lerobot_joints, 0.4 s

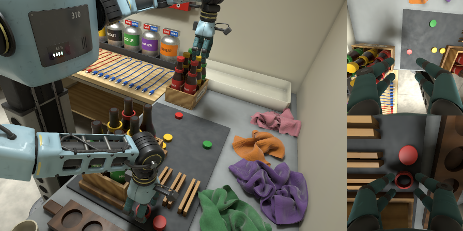R joints 77 38 -102 89 80 -70 143, 490 -167 44, 0 0 -100, 1 -100 0, 39, tips 19 -28 131, 19 27 132, -19 28 131, -19 -28 131. L joints 119 74 -105 108 -78 100 -53, 430 350 311, 0 0 -100, 6 -100 0, 42, tips 19 29 131, 19 -29 132, -19 -29 131, -19 29 131. Torso joints 742. Base. Camera 651 -456 608, -28 76 -59, 90 42 11
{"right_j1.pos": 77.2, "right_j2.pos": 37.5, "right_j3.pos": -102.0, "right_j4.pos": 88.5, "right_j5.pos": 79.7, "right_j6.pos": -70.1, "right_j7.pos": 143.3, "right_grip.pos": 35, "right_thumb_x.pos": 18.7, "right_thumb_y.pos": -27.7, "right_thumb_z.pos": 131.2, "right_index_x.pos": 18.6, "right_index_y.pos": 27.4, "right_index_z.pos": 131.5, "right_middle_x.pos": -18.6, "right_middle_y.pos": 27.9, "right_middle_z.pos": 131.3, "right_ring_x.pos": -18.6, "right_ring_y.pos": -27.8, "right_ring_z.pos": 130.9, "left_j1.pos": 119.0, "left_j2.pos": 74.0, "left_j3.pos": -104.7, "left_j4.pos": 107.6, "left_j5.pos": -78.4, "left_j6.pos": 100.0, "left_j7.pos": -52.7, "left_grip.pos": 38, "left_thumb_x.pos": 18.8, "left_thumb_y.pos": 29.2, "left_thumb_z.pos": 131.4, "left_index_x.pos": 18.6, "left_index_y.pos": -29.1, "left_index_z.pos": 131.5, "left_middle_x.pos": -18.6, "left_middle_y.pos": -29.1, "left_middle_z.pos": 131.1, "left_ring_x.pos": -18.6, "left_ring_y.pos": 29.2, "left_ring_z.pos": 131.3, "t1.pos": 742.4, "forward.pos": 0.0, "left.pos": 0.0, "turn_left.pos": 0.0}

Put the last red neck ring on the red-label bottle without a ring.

{"right_j1.pos": 75.1, "right_j2.pos": 36.5, "right_j3.pos": -102.4, "right_j4.pos": 86.3, "right_j5.pos": 78.6, "right_j6.pos": -68.1, "right_j7.pos": 142.5, "right_grip.pos": 19, "right_thumb_x.pos": 18.7, "right_thumb_y.pos": -18.9, "right_thumb_z.pos": 131.2, "right_index_x.pos": 18.6, "right_index_y.pos": 17.1, "right_index_z.pos": 131.5, "right_middle_x.pos": -18.6, "right_middle_y.pos": 19.4, "right_middle_z.pos": 131.3, "right_ring_x.pos": -18.6, "right_ring_y.pos": -19.3, "right_ring_z.pos": 130.9, "left_j1.pos": 119.0, "left_j2.pos": 74.0, "left_j3.pos": -104.7, "left_j4.pos": 107.6, "left_j5.pos": -78.4, "left_j6.pos": 100.0, "left_j7.pos": -52.6, "left_grip.pos": 37, "left_thumb_x.pos": 18.8, "left_thumb_y.pos": 29.4, "left_thumb_z.pos": 131.4, "left_index_x.pos": 18.6, "left_index_y.pos": -29.1, "left_index_z.pos": 131.6, "left_middle_x.pos": -18.6, "left_middle_y.pos": -28.9, "left_middle_z.pos": 131.1, "left_ring_x.pos": -18.6, "left_ring_y.pos": 30.2, "left_ring_z.pos": 131.3, "t1.pos": 742.4, "forward.pos": -0.1, "left.pos": -0.1, "turn_left.pos": 0.0}
